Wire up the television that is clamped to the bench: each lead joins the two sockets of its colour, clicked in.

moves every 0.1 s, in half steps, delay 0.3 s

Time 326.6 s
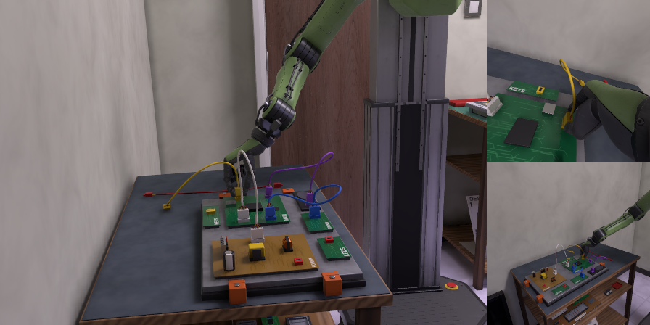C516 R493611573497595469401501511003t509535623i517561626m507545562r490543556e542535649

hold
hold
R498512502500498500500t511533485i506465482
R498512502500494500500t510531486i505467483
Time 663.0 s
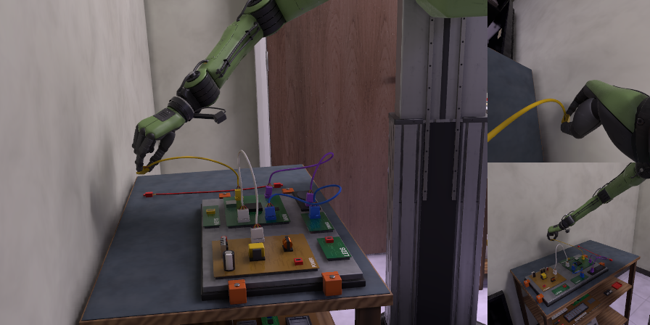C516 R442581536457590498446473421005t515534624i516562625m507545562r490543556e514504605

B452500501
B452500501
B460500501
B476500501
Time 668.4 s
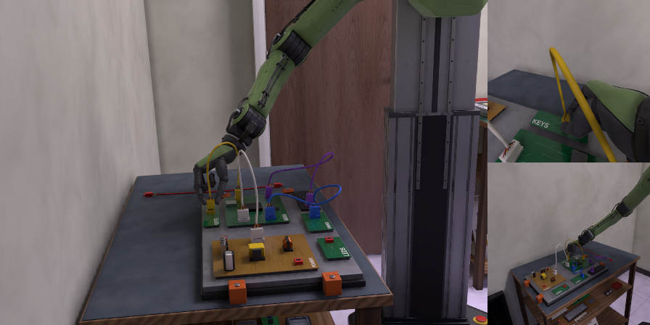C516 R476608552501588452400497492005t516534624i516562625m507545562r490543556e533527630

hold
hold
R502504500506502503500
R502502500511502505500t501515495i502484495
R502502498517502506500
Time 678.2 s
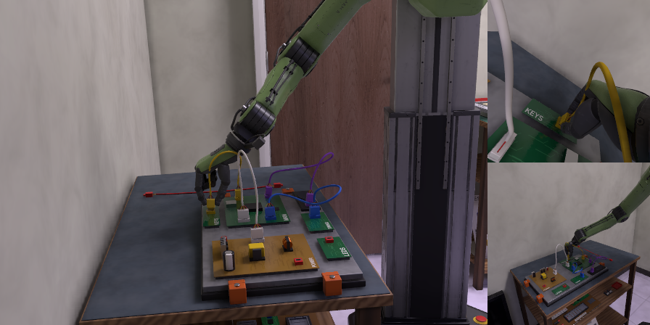C516 R476609552491600499401491494005t516533624i515562625m507545562r490543556e537533616

hold
hold
hold
hold
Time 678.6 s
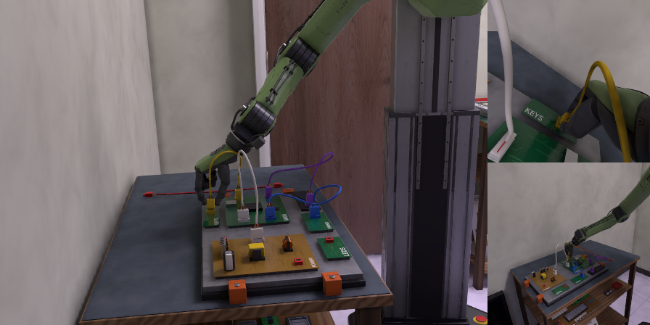C516 R476609552491600499401491494005t516533624i515562625m507545562r490543556e537533616

hold
hold
hold
Rt500514495
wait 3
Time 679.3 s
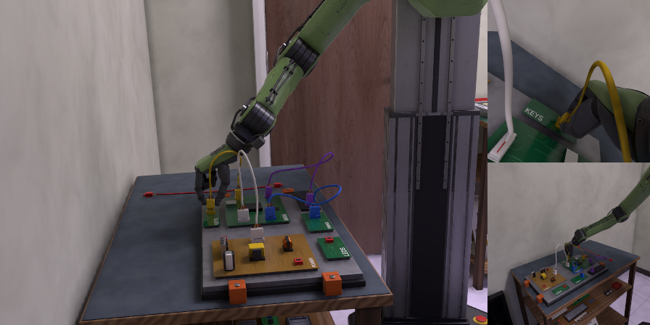C516 R476609552491600499401491494005t516533624i515562625m507545562r490543556e537533616

hold
hold
hold
hold
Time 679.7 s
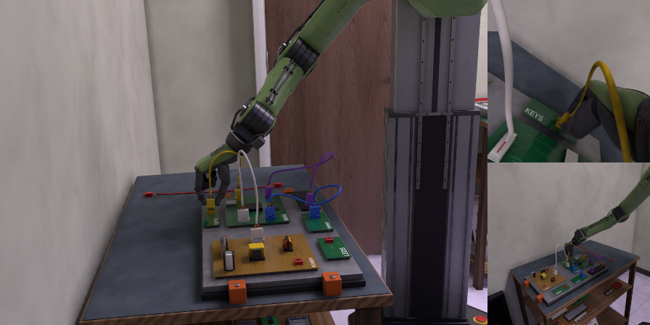C516 R476609552491600499401491494005t515534624i515562625m507545562r490543556e537533616

hold
hold
hold
hold
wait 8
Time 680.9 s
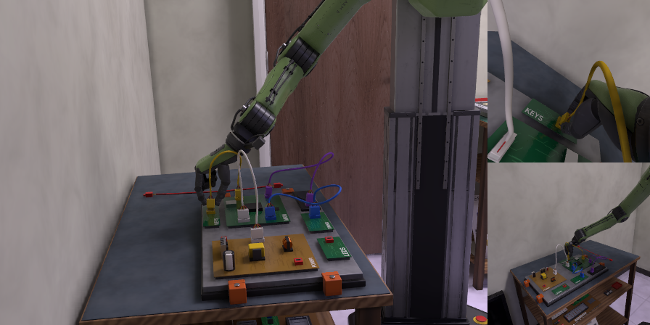C516 R476609552491600499401491494005t515534624i515562625m507545562r490543556e537533616

hold
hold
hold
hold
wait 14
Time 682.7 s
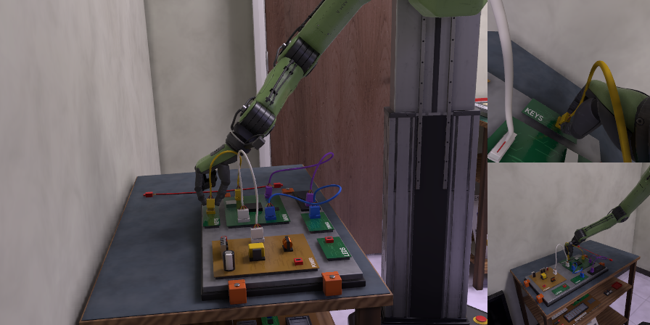C516 R476609552491600499401491494005t515534624i515562625m507545562r490543556e537533616

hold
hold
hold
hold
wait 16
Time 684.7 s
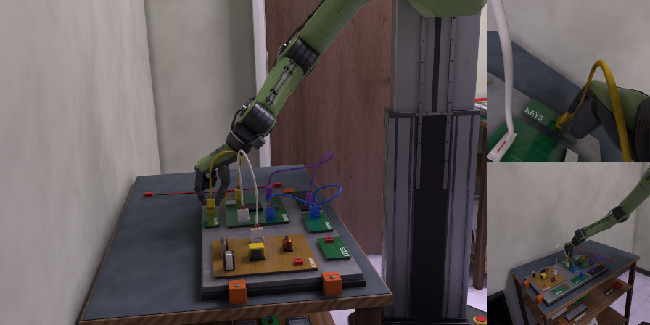C516 R476609552491600499401491494005t515534624i515562625m507545562r490543556e537533616

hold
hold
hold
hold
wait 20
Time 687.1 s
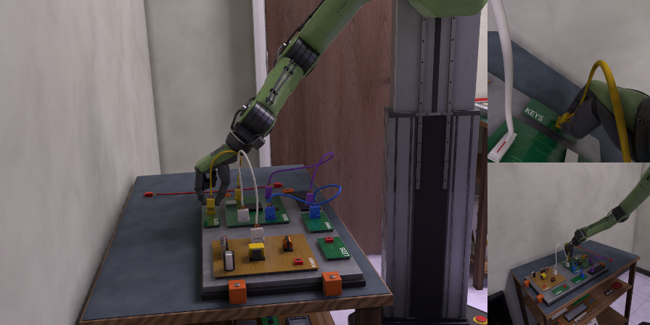C516 R476609552491600499401491494005t515534624i515562625m507545562r490543556e537533616

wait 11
R500500500t502516495i503482493
R500502500498498500500t502520493i504478491
R500504500t502521493
Ri504478491
R500504500
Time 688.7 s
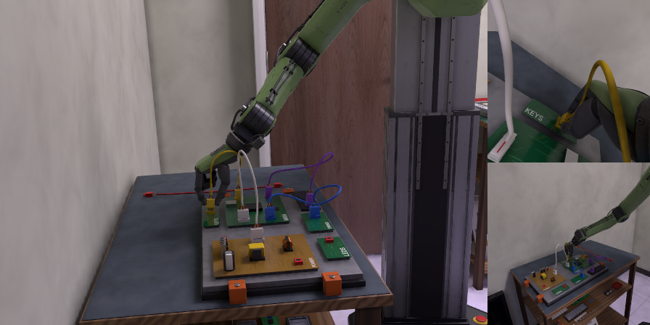C516 R476609552491600499401491494005t515534624i515562625m507545562r490543556e537533616

hold
R500504498
R500504498
hold
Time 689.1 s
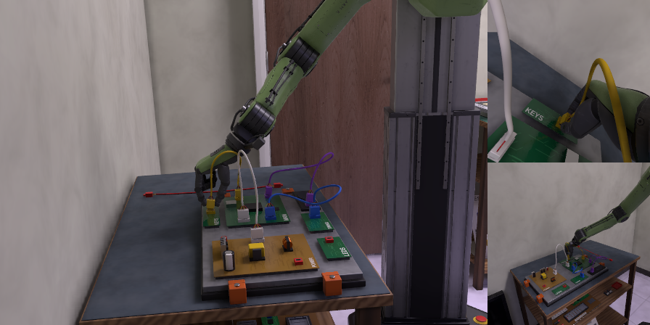C516 R476609552491600498401491493005t515534624i515562625m507545562r490543556e537533616

hold
hold
R500502500500502500500
R502500500500504500500
